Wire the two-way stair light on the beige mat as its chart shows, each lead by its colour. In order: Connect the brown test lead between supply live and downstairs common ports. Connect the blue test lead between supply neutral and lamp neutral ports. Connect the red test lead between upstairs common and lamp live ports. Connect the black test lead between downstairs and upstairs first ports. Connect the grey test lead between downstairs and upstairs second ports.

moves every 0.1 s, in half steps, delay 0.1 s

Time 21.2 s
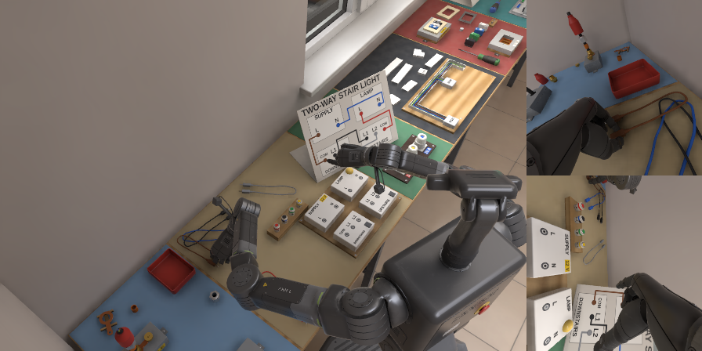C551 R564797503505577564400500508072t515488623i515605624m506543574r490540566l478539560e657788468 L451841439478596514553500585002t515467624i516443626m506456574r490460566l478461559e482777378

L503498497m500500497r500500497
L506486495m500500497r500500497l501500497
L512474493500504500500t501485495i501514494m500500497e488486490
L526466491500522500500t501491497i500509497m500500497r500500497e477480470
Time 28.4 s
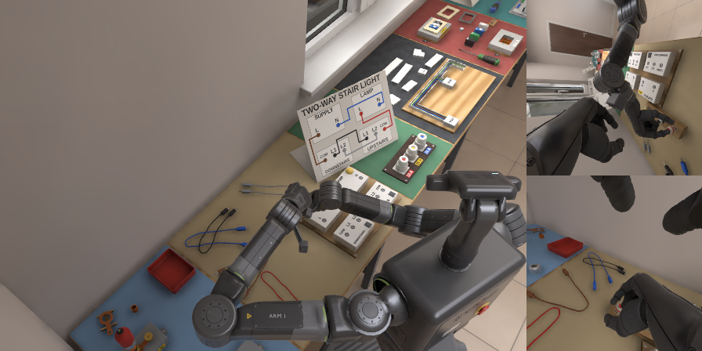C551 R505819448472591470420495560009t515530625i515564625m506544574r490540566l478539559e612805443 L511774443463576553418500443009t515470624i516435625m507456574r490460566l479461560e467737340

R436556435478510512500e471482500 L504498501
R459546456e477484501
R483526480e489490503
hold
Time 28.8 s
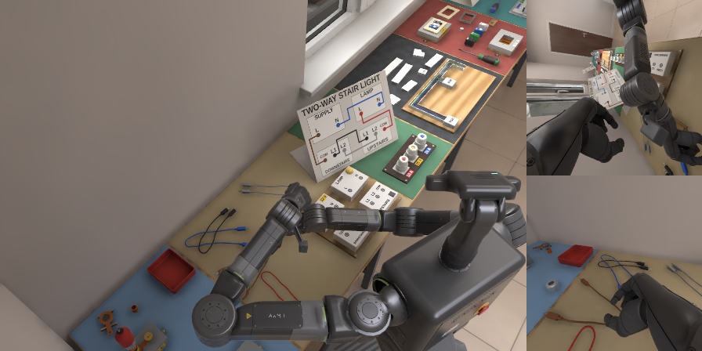C551 R491829434462582457426500567009t515530625i515564625m506544574r490540566l478539559e606802443 L511774443463577553418500442009t515470624i516435625m507456574r490460566l479461560e467737341

hold
hold
hold
hold
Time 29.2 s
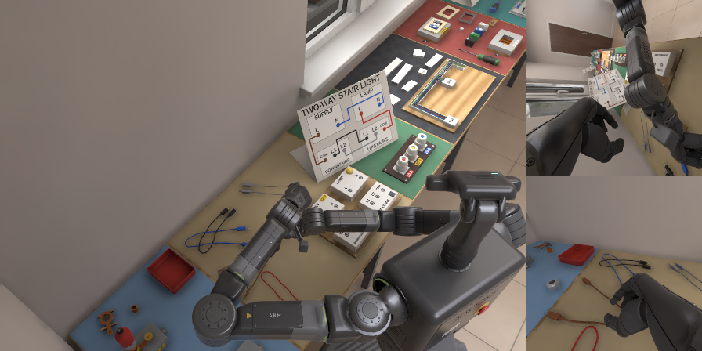C551 R490830433462582458425500567009t515530625i515564625m506544574r490540566l478539559e606802443 L511774443463577553418500442009t515470624i516435625m507456574r490460566l479461560e467737341

R504496501
hold
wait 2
R511474505e505482526 L495498515500490500500
R514454502e507464548 L486498531500480500500
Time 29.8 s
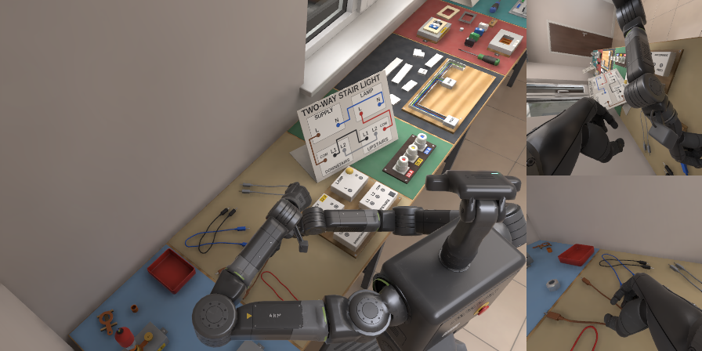C551 R491830433462582458425500567009t515530625i515564625m506544574r490540566l478539559e606802443 L511774443463577552418500442009t515470624i516435625m507456574r490460566l479461560e467737341

R499446468499498502500e486448548 L479498550500466500500
R477462424498494501500e457442525 L474498559500454500500
R457490393498490499500e433440501 L471498562502448501500
R450520393500490500500e425444484 L471496562502448501500
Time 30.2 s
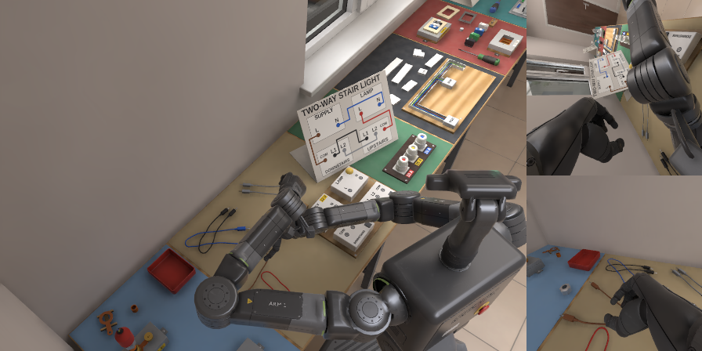C551 R489822425462582456424500565009t515530625i515564625m506544574r490540566l478539559e604794451 L505774453451577542435500424009t515470624i516435625m507456574r490460566l479461560e467736350

R458540417500492500500e440468470 L473498555502456501500
R472542448e462494466 L481496544500468500500
R488528476 L490498526499484502500
L501496511499494502500
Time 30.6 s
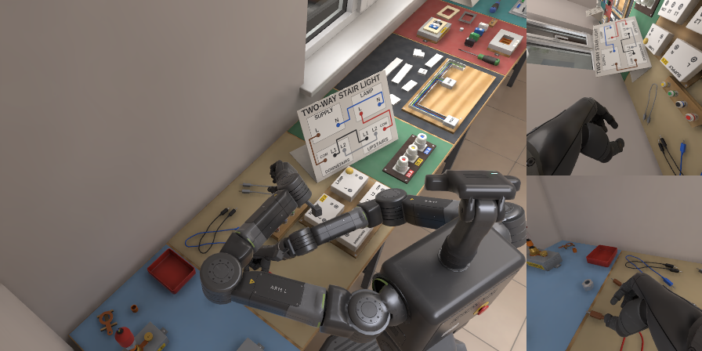C551 R481829411465582454421500562009t515530625i515564625m506544574r490540566l478539559e593787446 L500774462442577528457500410009t515470624i516435625m507456574r490460566l479461560e470735364

hold
hold
L502498499
Re495490503
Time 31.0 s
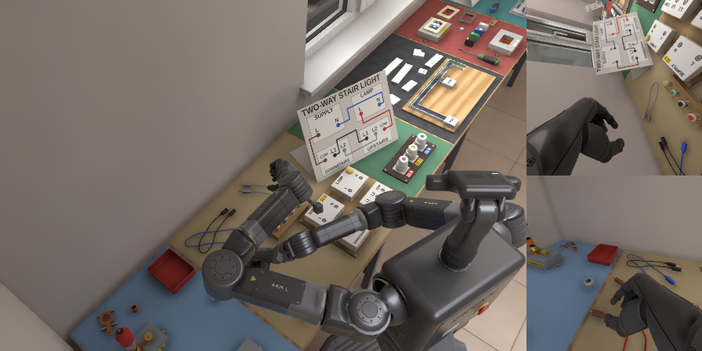C551 R481830410464582454421500562009t515530625i515564625m506544574r490540566l478539559e592788445 L500774463442577527458500409009t515470624i516435625m507456574r490460566l479461560e470735366

Re490472514
R502496501e484456520
Re481450522
R499502496e480454513
